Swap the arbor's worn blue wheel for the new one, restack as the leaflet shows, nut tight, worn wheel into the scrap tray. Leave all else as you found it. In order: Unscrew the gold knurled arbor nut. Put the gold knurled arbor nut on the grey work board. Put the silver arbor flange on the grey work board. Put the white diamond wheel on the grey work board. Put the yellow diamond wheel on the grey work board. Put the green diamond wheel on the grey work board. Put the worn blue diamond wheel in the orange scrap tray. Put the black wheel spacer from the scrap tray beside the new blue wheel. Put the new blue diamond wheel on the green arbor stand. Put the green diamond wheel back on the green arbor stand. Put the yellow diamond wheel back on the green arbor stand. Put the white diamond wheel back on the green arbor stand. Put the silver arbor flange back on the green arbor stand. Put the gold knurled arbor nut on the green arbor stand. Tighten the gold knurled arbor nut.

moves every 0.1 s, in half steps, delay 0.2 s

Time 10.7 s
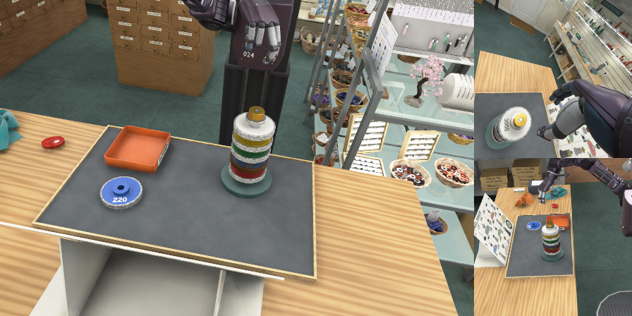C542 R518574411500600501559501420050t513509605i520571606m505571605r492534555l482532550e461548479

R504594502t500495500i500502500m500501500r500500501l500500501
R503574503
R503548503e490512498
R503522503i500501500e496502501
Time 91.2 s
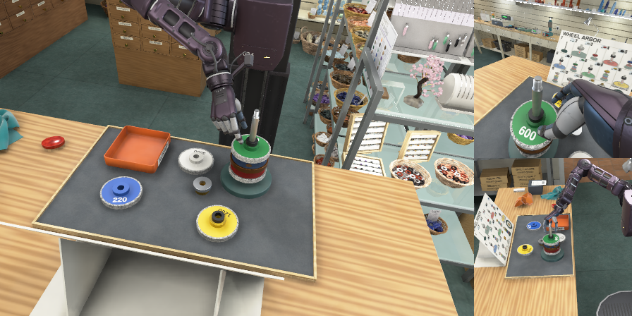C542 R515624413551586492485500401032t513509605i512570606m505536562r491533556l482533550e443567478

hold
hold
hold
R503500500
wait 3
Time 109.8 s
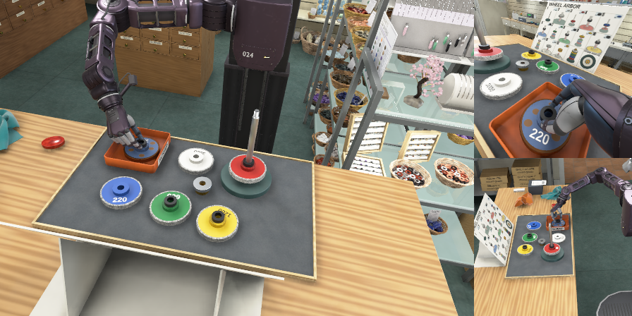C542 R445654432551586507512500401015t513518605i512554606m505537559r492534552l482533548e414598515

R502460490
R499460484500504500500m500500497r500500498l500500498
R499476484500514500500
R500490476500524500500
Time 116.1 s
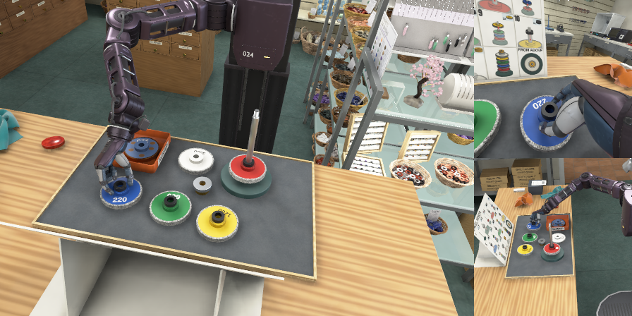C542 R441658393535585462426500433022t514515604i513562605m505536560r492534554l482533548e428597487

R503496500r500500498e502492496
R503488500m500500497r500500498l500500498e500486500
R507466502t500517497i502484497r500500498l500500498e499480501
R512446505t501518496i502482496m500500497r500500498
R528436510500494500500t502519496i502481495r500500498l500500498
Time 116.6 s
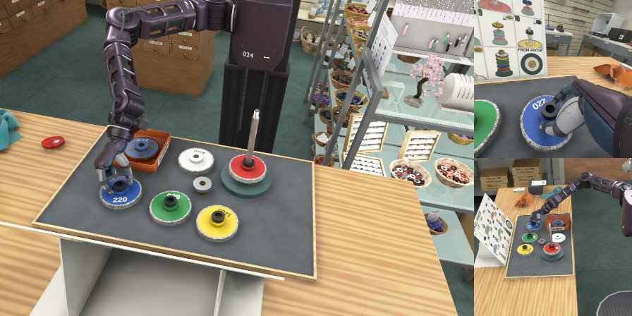C542 R441657392535586462426500433021t513516604i513562605m505537557r492533552l483533547e428596487

R547436514500486500500i502480495m500500498r500501498
R567434518500480500500m500501499l500501499
R580428520500478500500e501460504
R587422521500478500500
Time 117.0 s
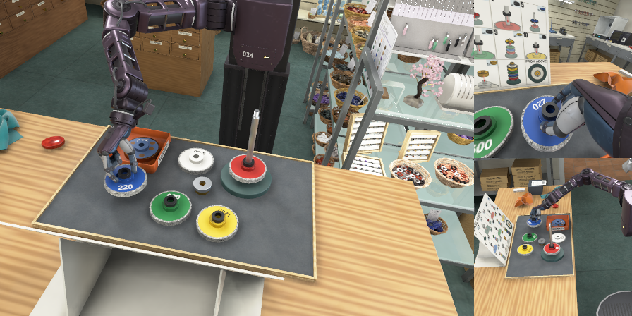C542 R447646394537586463429500430021t512516604i513562605m505537554r492533549l482533544e427590489

R588424520500476500500i502481495m500501499r499501499l500501499
R590424522500476500500
R588424523500476500500
R587424521500476500500e517458492
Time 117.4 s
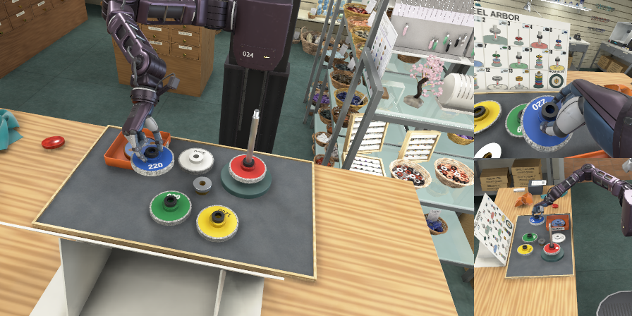C542 R464631398542586469441500419022t512516604i513562605m505538553r492534548l482534544e427582490

R588422520500476500500t504520495r500501499e522454491
R590422522500476500500e525456489
R588426523500478500500e526462487
R588424523500476500500e530462486
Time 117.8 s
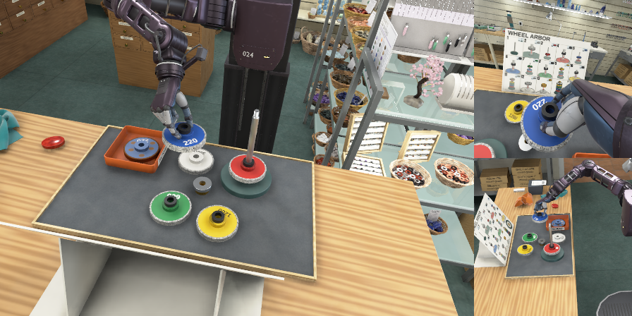C542 R482615403546586477456500410022t512516604i513562605m505538552r491535547l482535543e431573488

R587428521501476499500e532464485
R590436522500476500500e536466483
R590452522500478500500e538472479
R584476521500482500500e535482479
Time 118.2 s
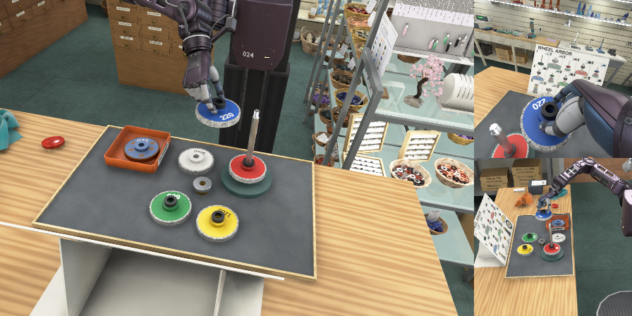C542 R500600407549586485471500404022t514516604i513562605m505538552r491536547l482535543e437565485

R570498518500484500500e528492480
R546518512
R524528508
R510520505
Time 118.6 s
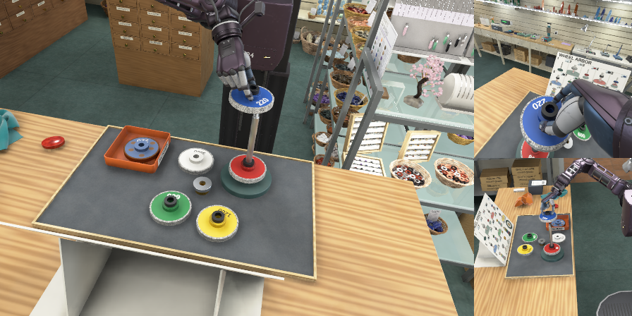C542 R517594412550586492485500401022t514516604i513562605m505538552r491536547l482535543e445561481

hold
hold
Rt501519496
hold
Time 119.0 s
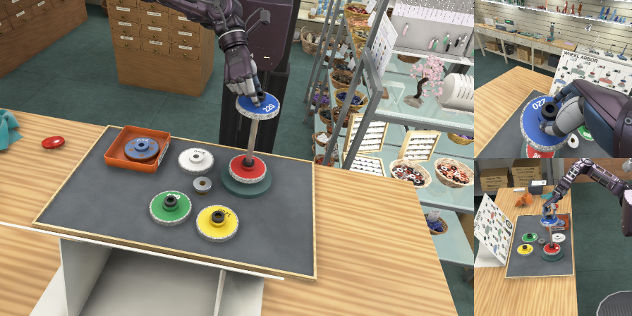C542 R520598412551586493486500401022t514516604i513562605m505538552r491536547l482535543e446562479

hold
hold
R501508501
R501518504
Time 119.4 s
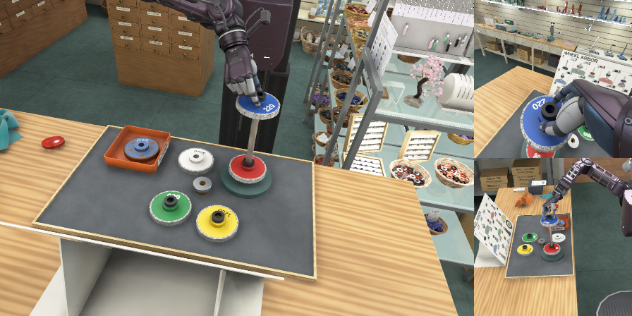C542 R520598412551586493486500401022t513516604i513562605m505538552r491536547l482535543e446562479

R501526504
R501530501
R501534501
R503538503
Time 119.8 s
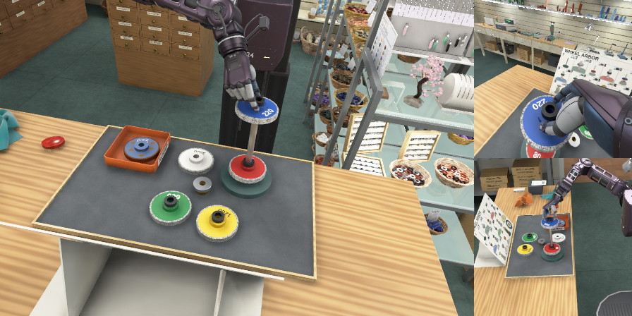C542 R520603413551586493486500401022t513516604i513562605m505538552r491536547l482535543e445564479

R503552503e496520493
R501568501e495532488
R501578501e495540486
R501582501e495546486
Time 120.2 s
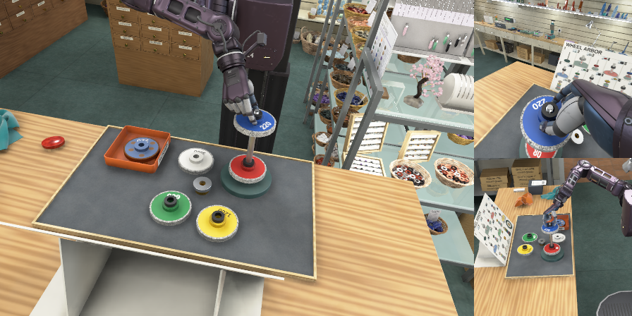C542 R520615412551586493486500401022t513516604i513562605m505538552r491536547l482535543e444570476

R503584503e498548486
R503580503e495552488
R503560503e498540491
R501540501e496528496
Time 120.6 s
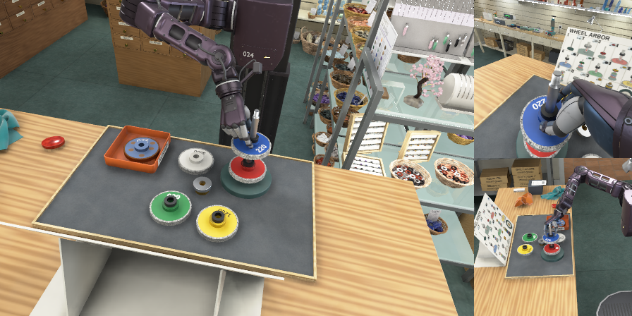C542 R520630412551586493486500401022t513516604i513562605m505538552r491536547l482535543e444577474

R501524501e502516496
R503516503e499512499
R503508503e501504499
hold
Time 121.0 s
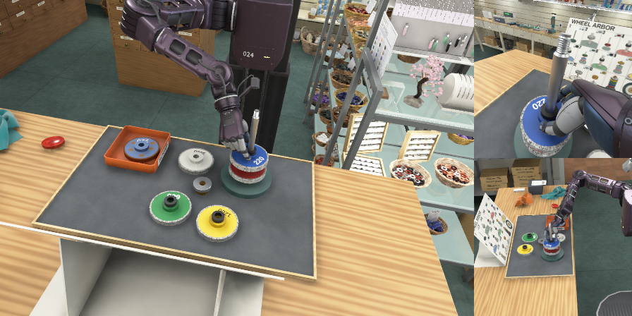C542 R520639413551586493486500401022t513516604i513562605m505538552r491536547l482535543e444584472

hold
hold
R501498501t501510498i501490498
Rt500499500i500499500
Rt500498500i500502500
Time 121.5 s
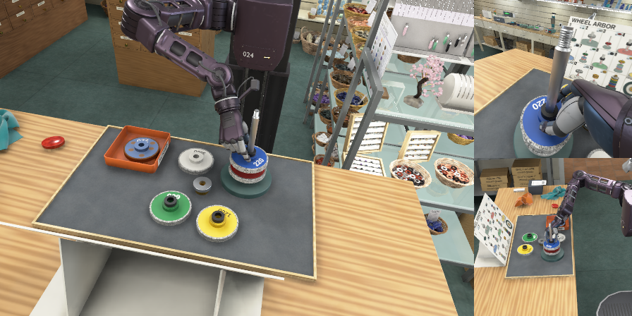C542 R520640413551586493486500401022t513516604i513562605m505538552r491536547l482535543e444584472

Rt500496500i500504500
Rt500497500i500504500
hold
Ri500501500m500499504r500498502l500499502
Rm500498506r500498505l500498504
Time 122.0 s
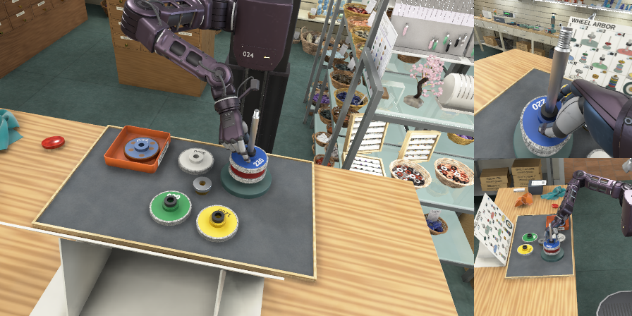C542 R520639413551586493486500401028t513512605i513566605m505538552r491536547l482535543e444584472

R500492503t500498500i500503500m500498506r500498505l500499503
R496478504m500500505r500500503
R481468503m500500504r500500502l501500501
R462468505500498500500r500500502l501500501
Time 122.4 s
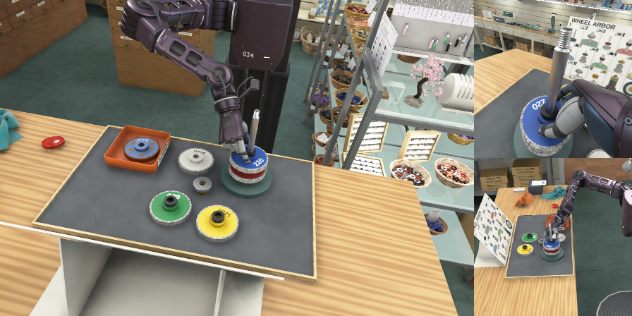C542 R519639413551586493486500401029t513510605i513568605m505536558r491534551l482533546e444584472

R449480500m500500502l500500501
R441496488500496500500r500500502l500500501
R435512470500496500500l500500501e478502520
R429524454500496500500l500500501e487504512
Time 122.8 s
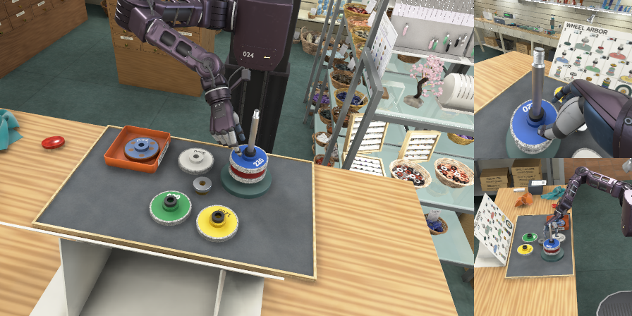C542 R512633413551586493487500401032t513509605i513570605m505536562r491533553l482533547e439581477

R425532444500496500500r500500501l500500501e496510501
R422534441500496500500l500500501
R420534441499496501500
R420536441499496501500l501500501
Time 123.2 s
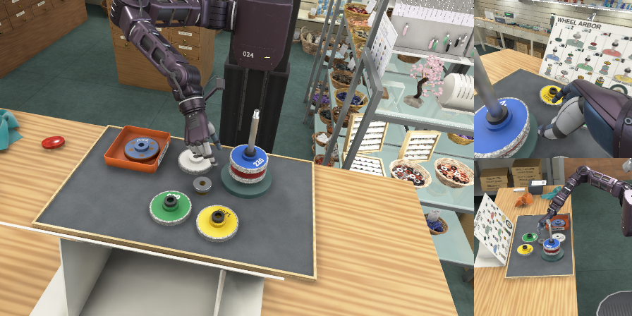C542 R497638404551586495490501400032t513509605i513570605m505536562r492533555l482533548e436582480

R421536439499496501500
R424534442499496501500
R435530451
R452524465499498501500
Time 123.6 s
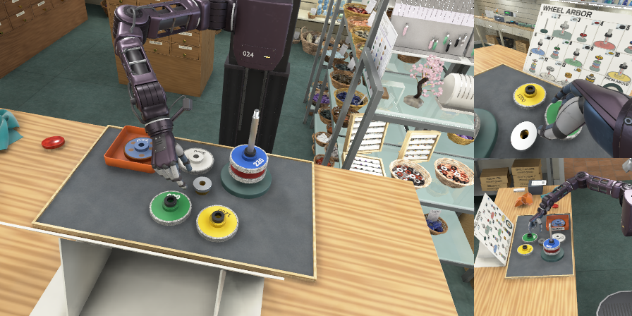C542 R480645391552586497493500400032t513509605i513570605m505536562r492533555l482533550e437593477

R477512480
R493504493
R500500500500500500500
R501498501
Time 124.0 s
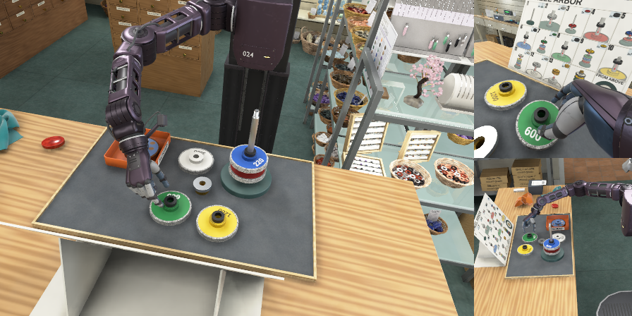C542 R469651383552586498495500400032t513509605i513570605m505536562r492533555l482533550e442603473

hold
hold
hold
hold
R513506502
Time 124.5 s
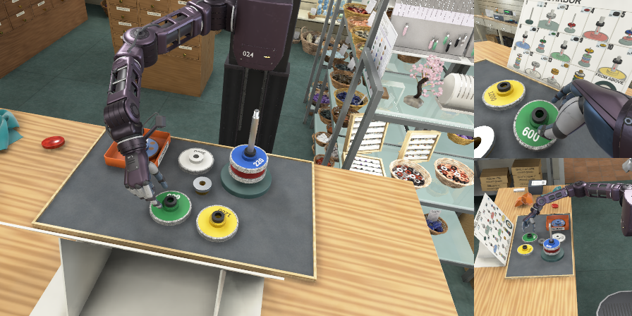C542 R469651382552586498495500400032t513509605i513570605m505536562r492533555l482533550e443603473

R523516501t500501500i500499500
R525524501t500506500i500494500m500500499
R520526501t500501500i500499500m499500500
R513522502t500508499i500492499m500500499r500500499
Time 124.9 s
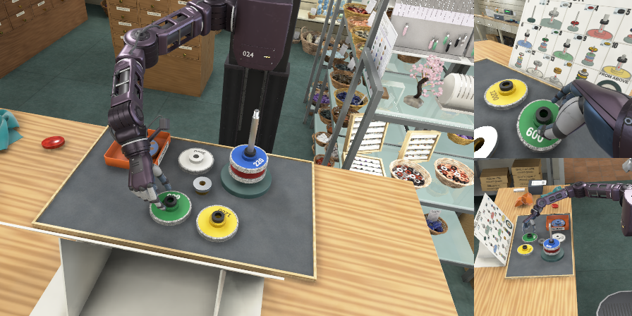C542 R471653382552586498495500400031t513509605i513569605m505536562r492533555l482533550e443604472

R506518500t500499500i500501500m500500501r500501500
R503510503
R503504503t500496500
Rt499497500i500503500
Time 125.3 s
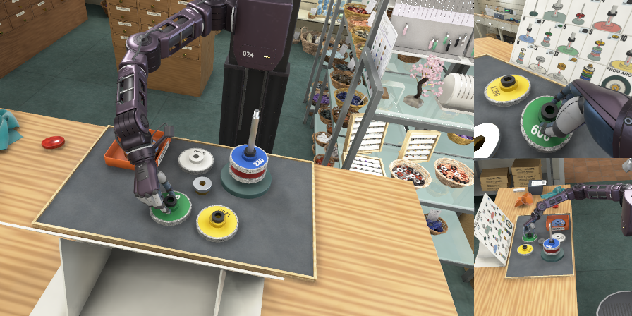C542 R473657382552585497495500400025t513513604i513565605m505536562r492534555l482533550e445607472

Rt499504500i500496500
Ri500495500
hold
Rt499505500i500495500
Rt499500500i500499500
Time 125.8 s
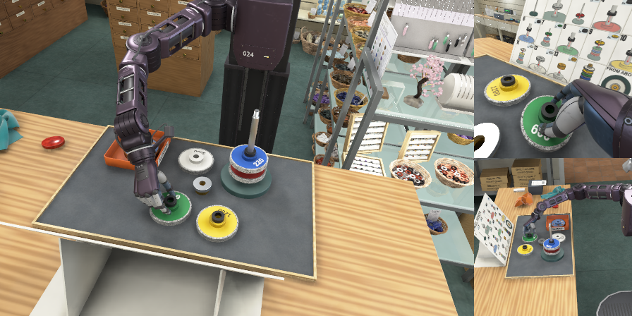C542 R473657382552586497495500400025t514513605i513564605m505536563r492534555l482533550e445607472

Rt499507499i500493499m500500499r500500499
Rt500515497i501485497m500500497r500500497l500500498
Rt501520495i502480495
Rm500500497
R501498501t501521495i502480494m500500497r500500498l501500498
R501488501r500500498
R503468503t501517497i502483496m500500497r500500498l501500498
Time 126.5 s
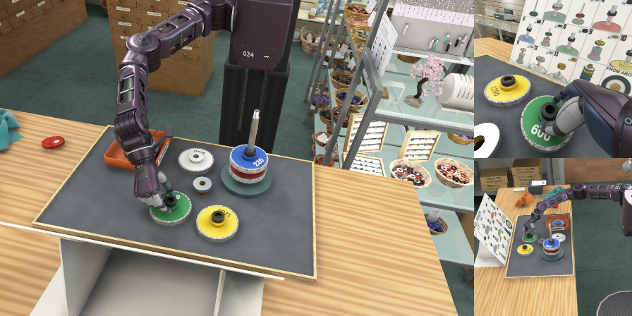C542 R473658382552586497495500400020t514516604i513561605m505537560r492534553l482533548e445607472

R504446504t501515497i502485497r500500498l500500498
R510424508t501518496i502483496m500500497r500500498e484450506
R518410511t501519495i502481495r500500498l500500498e482436510
R530402519t502520495i503480494m500500498r500501498
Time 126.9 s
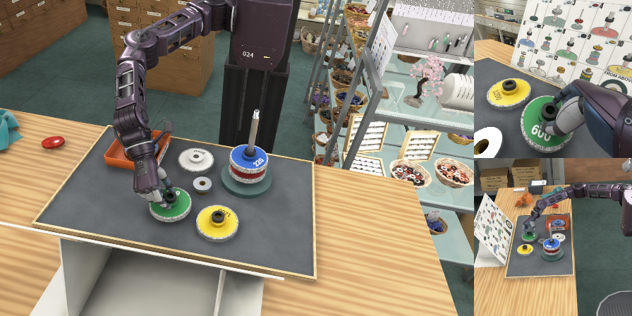C542 R473652382552586498495500400020t513516605i513561605m505537556r492534551l483533546e443603472

R540402526500502500500m500501498l500501499
R548404532500504500500l500501499
R553404535500504500500
R556404535r500501499l500501499e500428518
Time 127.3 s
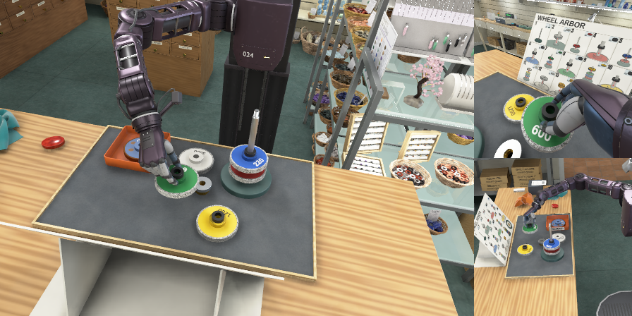C542 R479634386552586497494500400020t513516604i512561605m505537554r492535548l482534544e440590475

R556404535500502500500
R556404535500504500500
R558406537
R564414542500504500500
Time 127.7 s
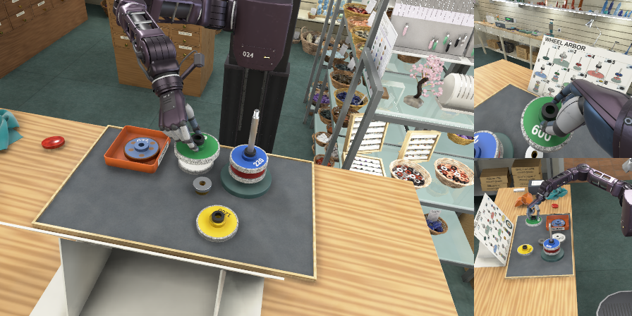C542 R489614393551586495491500400021t513516604i513561605m505538553r492536547l482535543e439575479

R573426548e522438515
R584452554503502500500e526442514
R588476556501502499500
R577496549500502500500
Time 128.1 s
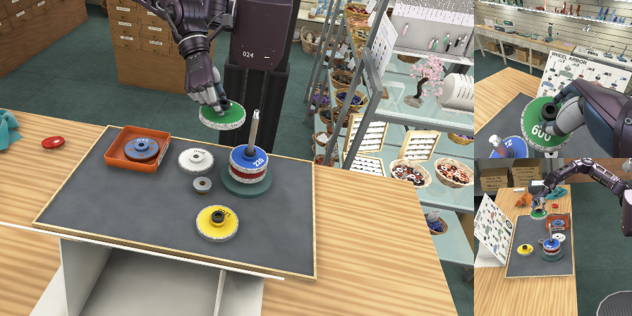C542 R502596401551586494488499401021t513516604i513561605m505538553r492536547l482535543e443562482

R559508538500502500500
R537520526
R521528514
R508520506
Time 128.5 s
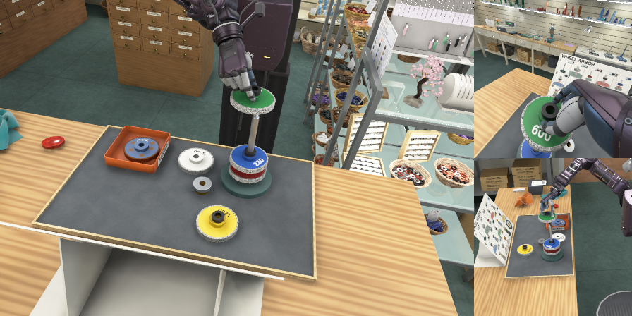C542 R518594411551586493487500401021t513516604i513561605m505538553r492536547l482535543e448554483

hold
hold
hold
hold
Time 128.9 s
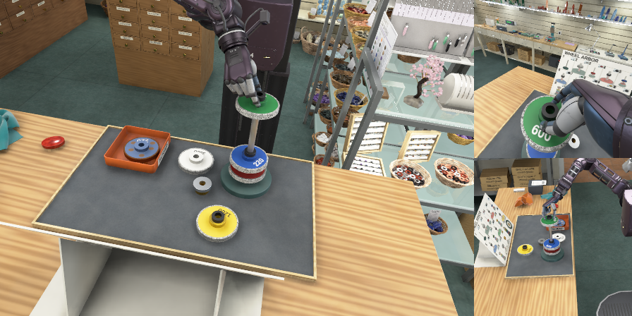C542 R520599412551586493487500401021t513516604i513561605m505538553r492536547l482535543e449554482

hold
hold
R504508502
R504518502e503500497
R504528502
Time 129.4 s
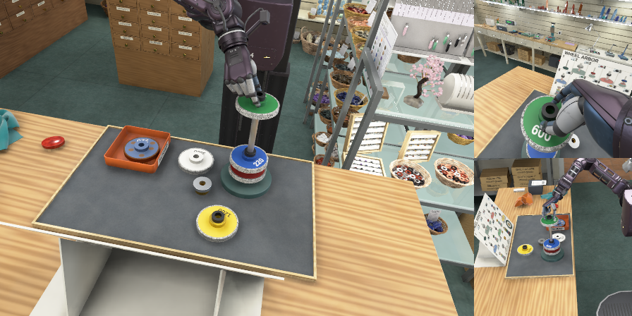C542 R520599412551586493487500401021t513516604i513561605m505538553r492536547l482535543e449555482

R504530502
R503534503
R501536501
R501552501
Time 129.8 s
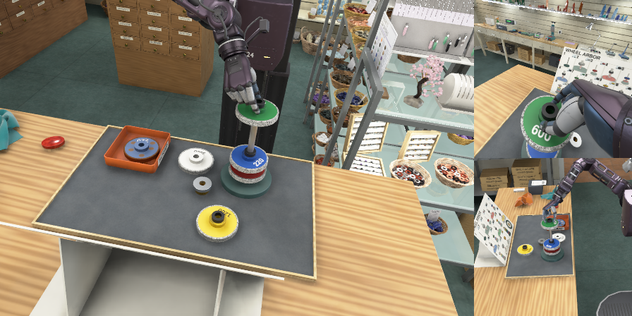C542 R520604412551586493487500401021t513516604i513561605m505538553r492536547l482535543e449555481

R503568503
R503578503e500536479
R501578501
R503562503
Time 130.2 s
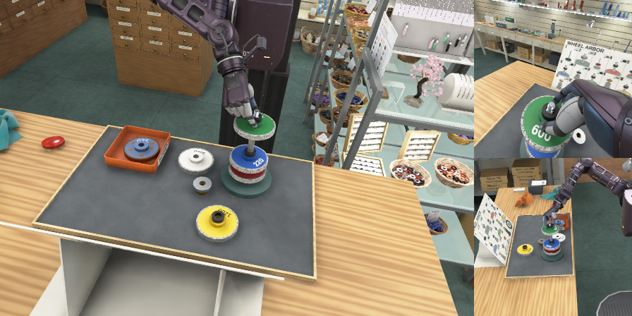C542 R520615412551586493487500401021t513516604i513561605m505538553r492536547l482535543e448561478

R503542503
R501526501
R501516501
R501506501
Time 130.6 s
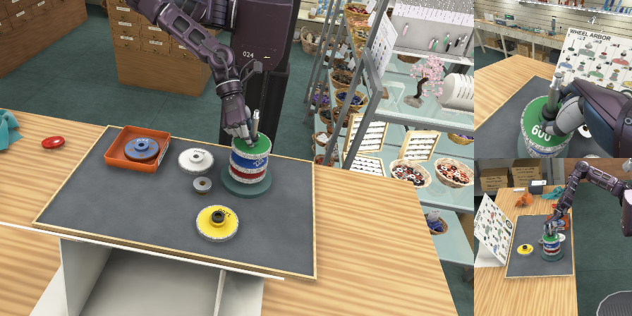C542 R520628412551586493487500401021t513516604i513561605m505538553r492536547l482535543e448569474

hold
hold
R503500503t502516497i502485497
Rt501505499i501495499
Rt500499500i500501500
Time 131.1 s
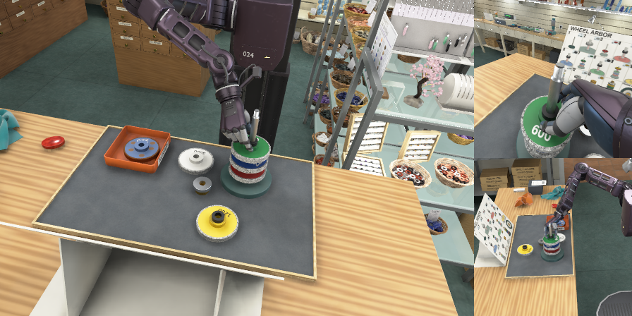C542 R520631412551586493487500401021t513516604i513561605m505538553r492536547l482535543e448571474

Rt500497500i500503500
Rt500495500i500504500
Rt500495500i500505500m500499504r500500503l500499503
Rt500497500m500498506r500499503
Ri500503500m500499507r500500504l500498505
R501496501t500498500i500505500m500500505r500500503l500500503
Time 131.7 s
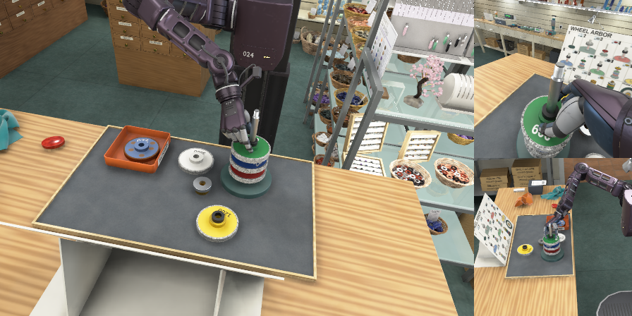C542 R520631412551586493487500401028t513512605i513566605m505537553r492536548l482535543e448571474

R497484503m500501504r499500503
R489470502500502500500i500502500l500500501
R470468503500504500500i500499500r500500502l500500501e485472525
R455472500500508500500
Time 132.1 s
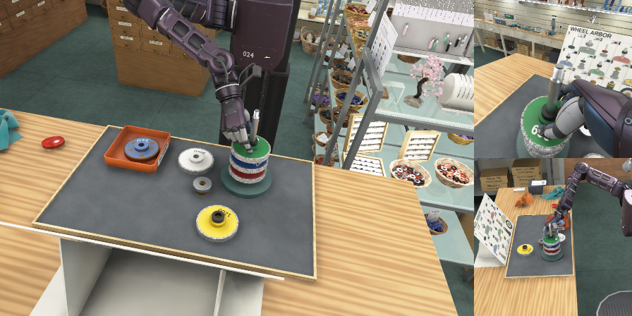C542 R519629413551586493486500401032t513509605i513572605m505536561r492535553l482534548e447569475

R454484485500510500500r500500501l501500501
R461496463500510500500r500499501
R468508432499512501500
R471514411500516503500l500499501e533514468
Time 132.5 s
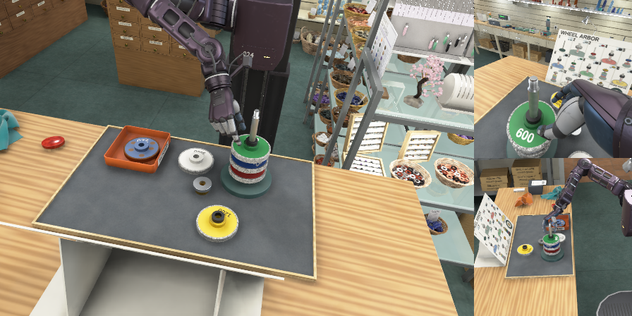C542 R511624411551585491482500402032t513509605i513570605m505537562r492535554l482534549e443566479

R470518401500516500500r500499501
R470520398500518500500e538542458
R471534405499518501500e539560454
R474552418499520501500e543560458
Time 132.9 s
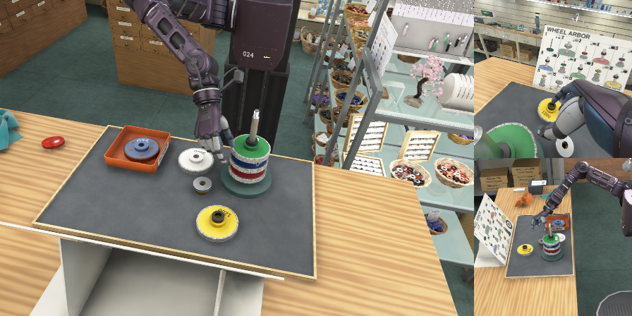C542 R504628391550586485471501404032t513509605i513570605m505537562r492534555l482533550e451572471

R483576442499520501500e540558467
R493590468497518500500e533556473
R501582489497514500500
R501556499499510501500
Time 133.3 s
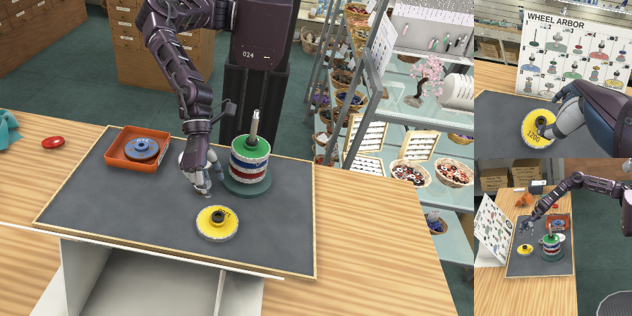C542 R499638377547586480460501408032t513509605i513570605m505537562r492533556l482533550e457581465

R501526501
R503510503
R504500502
hold
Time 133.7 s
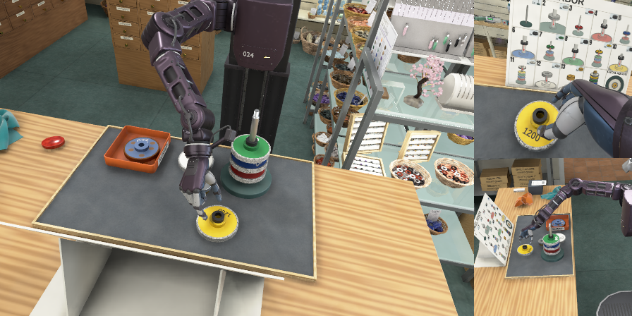C542 R498650375545586476453500412032t513509605i513570605m505537562r492533556l482533550e460589463

hold
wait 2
R510508496
R517518492
R520526493t500506500i500494500r500500499
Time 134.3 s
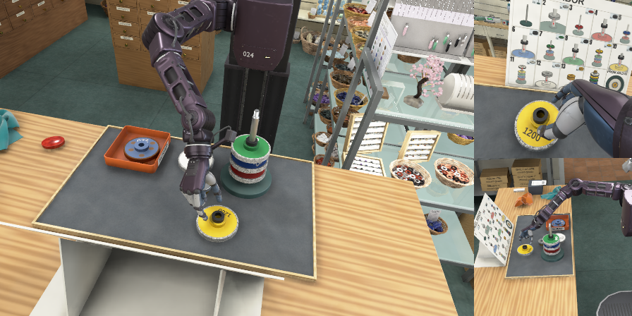C542 R498651375545586476453500412032t513509605i513570605m505537562r492533556l482533550e461589462

R516526494t500502500i500498500r500501500
R511524498t500508499i501493499m500500499r500500499
R506518500t500499500i500501500m500499500r500500501
R504510502m500500501
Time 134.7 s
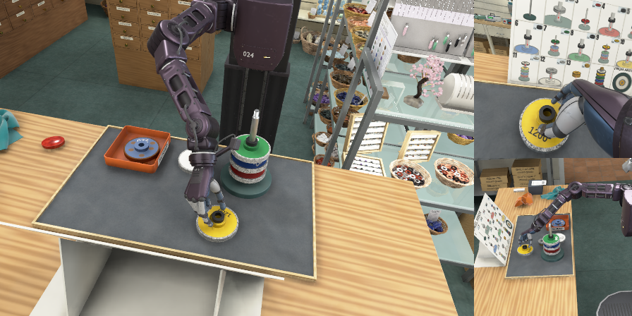C542 R502655373545586476453500412028t513512605i513567605m505537562r492534555l482533550e464593461

Rt499496500m500500501
Ri499503500
Rt499504500i500496500
Ri500495500r500500499
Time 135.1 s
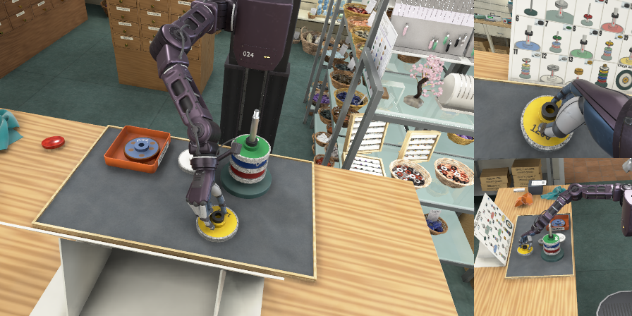C542 R502658373545586476453500412027t514512604i513566605m505537563r492534556l482533550e465595460

R501504501t499505500
Rt499505500i500495500
Rt499500500i500495500
Rt499500500i500499500
Rt499508499i500492499m500500499l500500499
Rt500516497i501485497m500500497r500500498l501500498
